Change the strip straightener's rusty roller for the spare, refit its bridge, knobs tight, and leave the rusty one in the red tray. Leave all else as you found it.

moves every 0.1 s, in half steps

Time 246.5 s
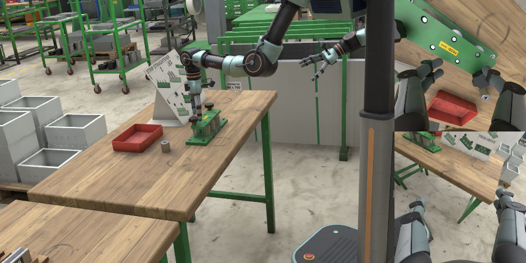C521 R615646778413549500486474596126t500425646i512574647m488574647e723581737 L483656695500600499513499401073t500550645i512460646m488460646e544598644

L479498522t500488500
L461496506t500489500
L450496487t500492500
L450498470
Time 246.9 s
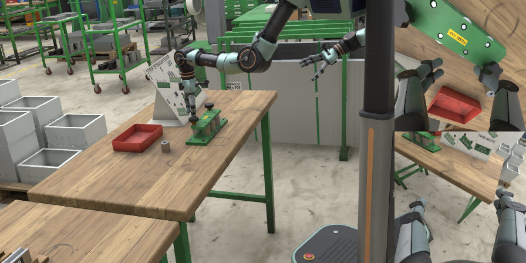C521 R615646778413549500486475596126t500425646i512574647m488574647e723581737 L477655697500600500513500401056t500533645i512460646m488460646e540595648

L461502458t500505501
L479502454t500509501
L501500458t500512501
L527500470t500514501
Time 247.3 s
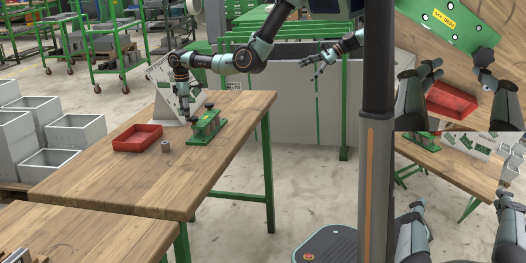C521 R614646778413550500486475596126t500425646i512574647m488574647e723581737 L471655690499600500512500401056t500533645i512460646m488460646e537594644

L544500485t500515501
L559502505t500513501
L565500524t500505500
L549496537t500497500
